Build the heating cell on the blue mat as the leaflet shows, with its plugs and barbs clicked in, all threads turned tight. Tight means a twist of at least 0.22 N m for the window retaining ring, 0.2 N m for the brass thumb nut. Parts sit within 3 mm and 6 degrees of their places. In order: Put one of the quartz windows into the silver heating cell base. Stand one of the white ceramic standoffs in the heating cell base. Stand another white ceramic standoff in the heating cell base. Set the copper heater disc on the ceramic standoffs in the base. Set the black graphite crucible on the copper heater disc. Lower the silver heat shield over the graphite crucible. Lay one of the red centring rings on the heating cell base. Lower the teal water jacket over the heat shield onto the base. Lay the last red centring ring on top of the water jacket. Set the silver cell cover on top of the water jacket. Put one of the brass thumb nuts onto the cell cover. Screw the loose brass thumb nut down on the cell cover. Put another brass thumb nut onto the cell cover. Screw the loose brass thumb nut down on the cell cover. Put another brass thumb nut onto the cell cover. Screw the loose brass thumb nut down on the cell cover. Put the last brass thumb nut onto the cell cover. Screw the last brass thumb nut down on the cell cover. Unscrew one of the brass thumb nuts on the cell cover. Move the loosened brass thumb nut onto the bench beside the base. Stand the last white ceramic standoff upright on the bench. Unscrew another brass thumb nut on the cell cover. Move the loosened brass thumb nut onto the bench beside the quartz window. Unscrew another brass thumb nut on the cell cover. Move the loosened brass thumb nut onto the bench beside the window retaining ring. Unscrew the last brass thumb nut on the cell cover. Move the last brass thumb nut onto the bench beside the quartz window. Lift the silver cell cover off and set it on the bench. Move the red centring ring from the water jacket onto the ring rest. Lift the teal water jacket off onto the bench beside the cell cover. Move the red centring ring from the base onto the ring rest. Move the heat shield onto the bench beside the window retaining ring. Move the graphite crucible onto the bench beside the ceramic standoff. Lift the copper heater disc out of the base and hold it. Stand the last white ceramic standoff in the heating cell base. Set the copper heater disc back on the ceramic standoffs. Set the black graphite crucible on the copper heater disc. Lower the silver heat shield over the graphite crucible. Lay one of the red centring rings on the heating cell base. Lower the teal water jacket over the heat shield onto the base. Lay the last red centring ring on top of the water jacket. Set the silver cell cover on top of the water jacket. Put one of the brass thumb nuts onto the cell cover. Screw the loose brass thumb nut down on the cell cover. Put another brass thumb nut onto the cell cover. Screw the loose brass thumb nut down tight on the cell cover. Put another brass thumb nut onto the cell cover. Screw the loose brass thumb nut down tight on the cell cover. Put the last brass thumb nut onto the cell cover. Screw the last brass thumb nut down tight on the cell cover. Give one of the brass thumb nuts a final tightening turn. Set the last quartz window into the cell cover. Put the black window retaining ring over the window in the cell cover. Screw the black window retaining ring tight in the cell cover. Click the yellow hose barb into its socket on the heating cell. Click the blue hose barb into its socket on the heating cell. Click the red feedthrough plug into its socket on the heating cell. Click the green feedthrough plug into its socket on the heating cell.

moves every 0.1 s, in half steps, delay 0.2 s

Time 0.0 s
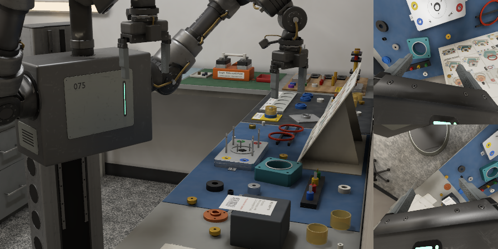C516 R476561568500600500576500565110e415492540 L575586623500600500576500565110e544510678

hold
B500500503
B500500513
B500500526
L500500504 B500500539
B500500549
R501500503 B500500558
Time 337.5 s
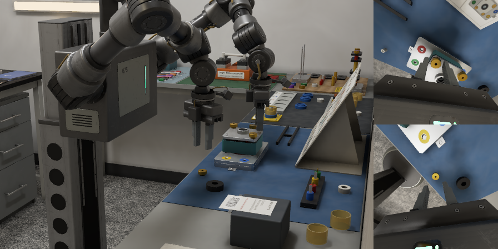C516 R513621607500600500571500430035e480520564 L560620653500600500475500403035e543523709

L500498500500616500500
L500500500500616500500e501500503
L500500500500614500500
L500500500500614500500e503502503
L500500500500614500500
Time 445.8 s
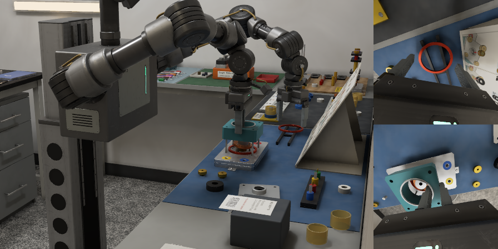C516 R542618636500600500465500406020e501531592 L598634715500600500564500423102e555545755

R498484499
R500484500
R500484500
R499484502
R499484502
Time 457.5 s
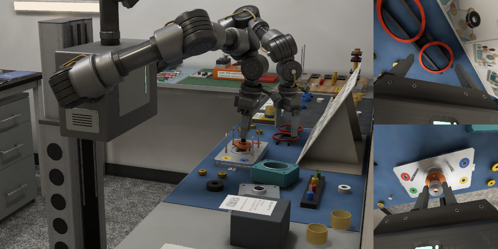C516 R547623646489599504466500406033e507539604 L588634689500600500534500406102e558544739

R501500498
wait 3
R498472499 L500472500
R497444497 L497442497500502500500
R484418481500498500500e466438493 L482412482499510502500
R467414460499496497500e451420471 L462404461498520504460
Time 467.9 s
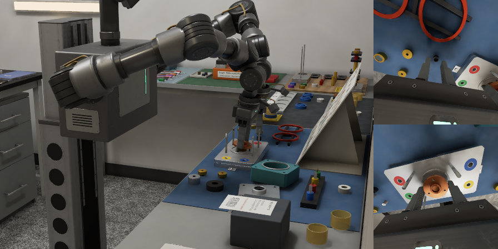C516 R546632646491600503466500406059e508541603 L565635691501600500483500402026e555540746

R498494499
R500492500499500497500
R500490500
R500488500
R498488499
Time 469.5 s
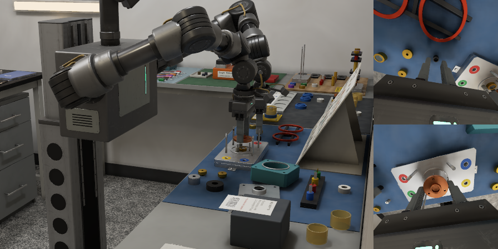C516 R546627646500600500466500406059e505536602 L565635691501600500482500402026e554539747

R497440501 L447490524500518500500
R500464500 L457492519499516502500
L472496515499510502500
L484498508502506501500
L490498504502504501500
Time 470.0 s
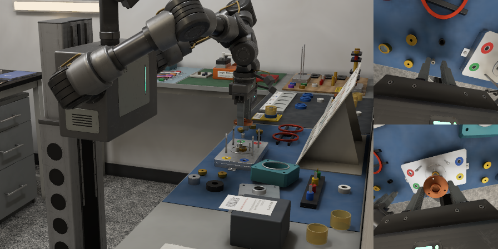C516 R546613646500600500466500406059e502529603 L553633697500600500468500405026e552538753

hold
hold
hold
L499516502
L497530503498500499500
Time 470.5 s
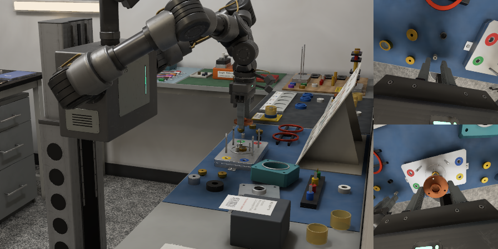C516 R546613646500600500466500406059e502529603 L551633697500600500465500406026e552537753

L497532503
L499524502e506510496
L500516500
L500510500500500500483
hold
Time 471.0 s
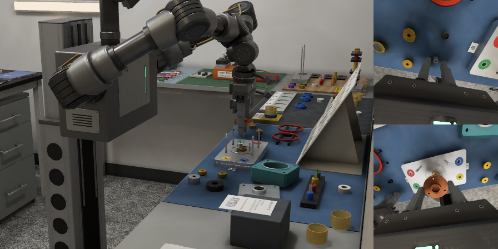C516 R546613646500600500466500406059e502529603 L551639698500600500465500406026e554541752

hold
hold
R498498495 L498494499
R490498472500506500500e492492473 L498470499
R478498443500514500500e485490442 L499440497500500500497
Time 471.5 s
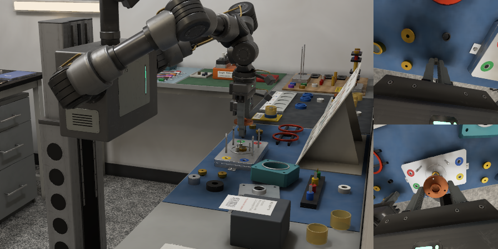C516 R546613646500600500466500406059e502529603 L551640698500600500465500406011e554541752

R466498408500522500500e474490405 L500404496
R457498383500528500500e466494384 L498382488
R452498370500532500500e455496378 L499378465
R451498367500534500500e446498380 L499392435
R453498368500532500500e438502388 L500426400
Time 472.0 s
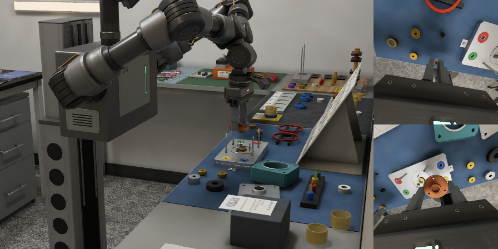C516 R539613625500600500450500414059e495527579 L551619696500600499466499406011e546526754

R453500368500532500500e432504396 L500462374
R454500371499532502500e430506406 L501488362
R459498384499528502500e433506422 L500500364
R468498411500522500500e442498446 L499512366
R477498441500516500500e457486474 L499528376
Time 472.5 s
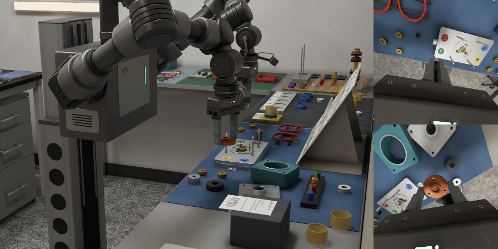C516 R526613591500600500427500432059e477529552 L551605667500600500465500406011e544519724

R489496469e477486493 L501562414
L502590458
L503584486
R502498505 L503558499
L499532502
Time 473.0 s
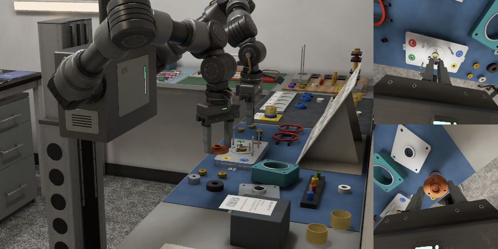C516 R522613579500600501421501439059e471527548 L551619644499600500465500406011e546530703

L497518501
hold
hold
hold
hold
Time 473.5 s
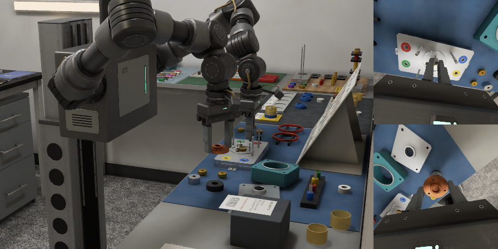C516 R522613580500600500421500439059e471527548 L551626644500600500465500406011e548533703

hold
L499500502
L497502503
L497504503
L499508502
L500510500
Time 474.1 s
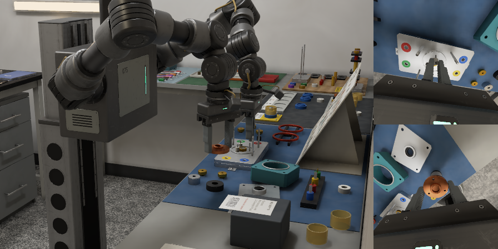C516 R522613580500600500421500439059e471527548 L551626644500600500465500406011e548533703

L500512500
L500512500
L499512502
L499512502
L500512500
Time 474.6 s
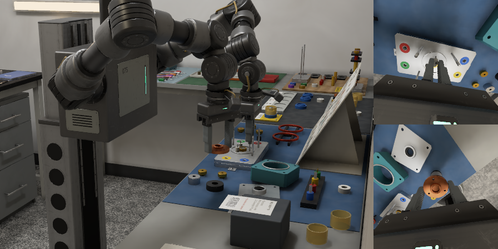C516 R522613580500600500421500439059e471527548 L551629644500600500465500406011e549535702

L500512500
L500512500
L500512500
L502512501
L502512501
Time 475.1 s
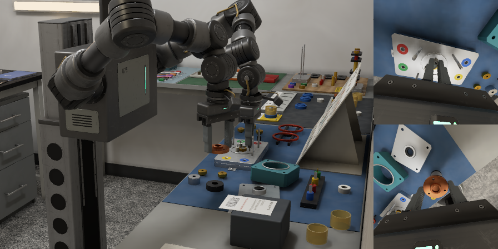C516 R522613580500600500421500439059e471527548 L551632644500600500465500406011e550537702

L499510502
L499506502
hold
hold
L500500500500500500511
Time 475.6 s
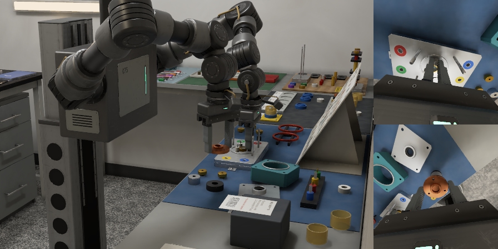C516 R522613580500600500421500439059e471527548 L551634644500600500465500406010e550539702

hold
hold
hold
R500486504 L499486502
R505464515500496500500 L499462502
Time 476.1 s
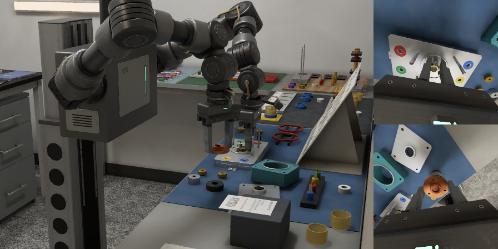C516 R522613580500600500421500439059e471527548 L551634644500600500465500406021e550539702

R515458543498490499500 L500430504500498500500e479450513
R527472582498480499500 L502402512500496500500e471434523
R539488611500474500500 L512412540500492500508e480442548
R545498622499470502500 L524458583500484500500
R548500626500470500500 L535498614500476500500
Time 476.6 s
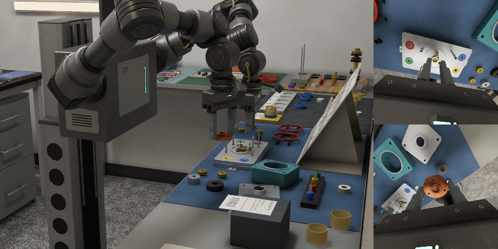C516 R527607595500600500429500430059e478522560 L552616648500600500468500405021e546527708

R547500628500470500500 L539516624500474500500
R544498624500472500500e552496606 L538518624502474501500
R540498623500472500500e544498613 L534520622502476501500
R542508619501470498500e541510610 L531532608500478500500
R541526614501470498500e541524606 L524554583500480500500
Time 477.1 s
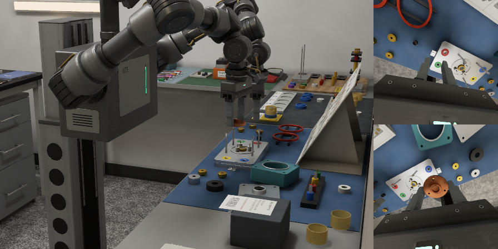C516 R539607627499600499450499413059e494521587 L561619679500600500490500401029e551529737

R533554587500476500500e538538581 L516562550503486499500
R518580544500488500500e536550539 L507552520
R504582510e530550506 L499534502
R499560497503500499500e520536493 L498518495500500500500
R499536497 L499510497
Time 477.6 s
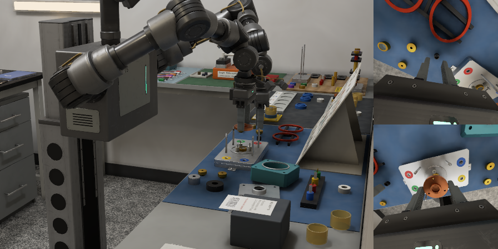C516 R546622646500600499466499406059e503532605 L565632691500600501500501400029e554538747

R499520502
R498510499
hold
R499498497 L498498499
hold
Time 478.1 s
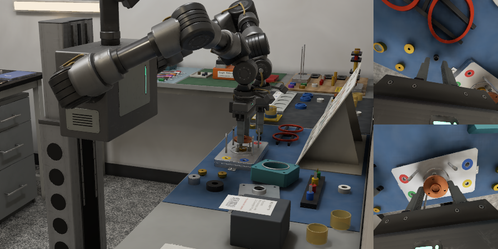C516 R546628646500600500466500406059e505535604 L565633691500600500500500400029e554539746

hold
hold
hold
hold
R498500499
R498504499
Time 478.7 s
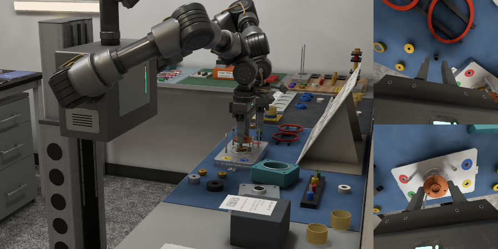C516 R546628646500600500466500406059e505535604 L565633691500600500500500400029e554539746

R497508501
R498510499
R500510500
R500508500
R500508500
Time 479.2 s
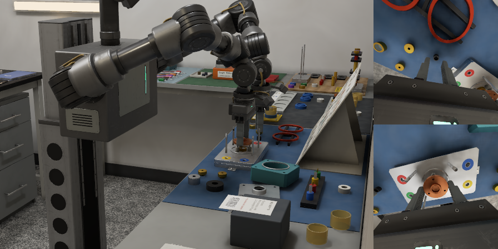C516 R546630646500600500466500406059e506537603 L565633691500600500500500400029e554539746

R500508500
R500506500
hold
hold
L500516500
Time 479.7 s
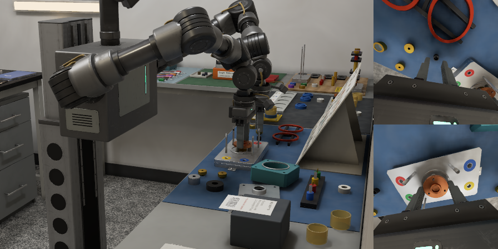C516 R546632646500600500466500406059e507538603 L565633691500600500500500400029e554539746

L501530498
L501530498
L501522498
L498516499
R500502500500500500510 L498510499500500500482
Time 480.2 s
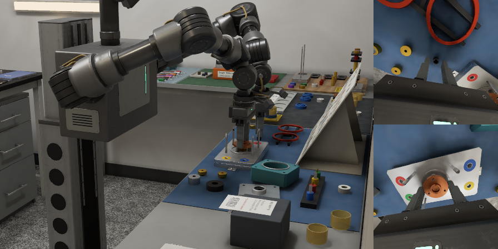C516 R546632646500600500466500406059e507538603 L565639691500600500500500400029e556543745

hold
hold
hold
R498496499 L500496500
R498474499 L500474500e491480505
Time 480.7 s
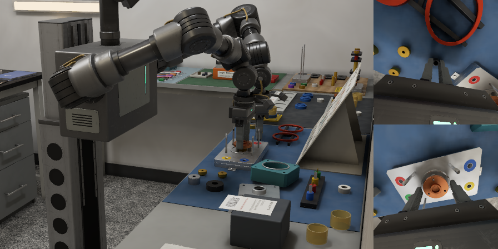C516 R546632646500600500466500406069e507538603 L565640691500600500500500400015e556543745

R498446499 L500444500498500499496e481460509
R497412497 L498410499e471442512
R489394489498504499479 L495388496500502500500e465432507
R468406461500520500500 L488380476502508501500e462428487
R444438427500536500500 L478390450502514501500e464434461
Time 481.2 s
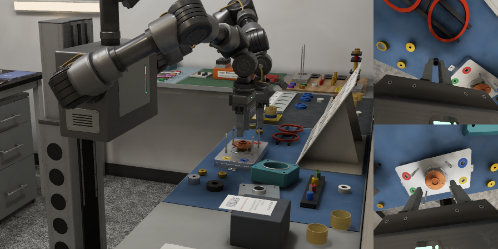C516 R545616645500600499465500406069e501527603 L565623691501600499500499400015e551532748

R430470402500544500500 L466422415502518501500e474448433
R424490391500548500500 L454454390502522501500e484464409
R421500392502548501500 L450482380500526500500e488480393
R422504396502546501500 L449498382500526500500e489492391
R422504396499546502500 L450516384497524501500e491506390
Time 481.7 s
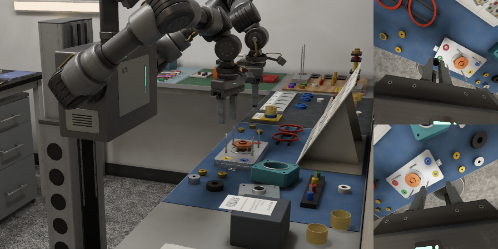C516 R528607622501600500432501426048e488521575 L556605669500600501482501402015e544520728

R424512397499546502500 L453534394497522501500
R429538404499546502500e440526410 L469564429498516499500
R440564419499544502500 L486582466500508500500
R461584447499530502500 L499576493
R481590473499514502500 L502552501
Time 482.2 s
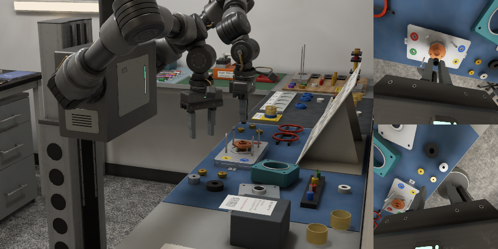C516 R509614596501600500408501460048e473527550 L546617646500600501466501406015e545527706

R491574490 L501530503498500499500
R496548498 L500516500
R497526501 L499506502
R499514502
hold
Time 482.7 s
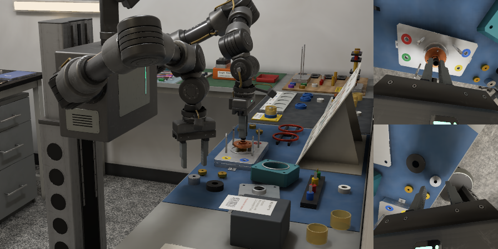C516 R506631593500600500406500466048e476538545 L546625646500600500466500406015e548532704

R500502500
hold
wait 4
L500502500
L498506499
L498510499
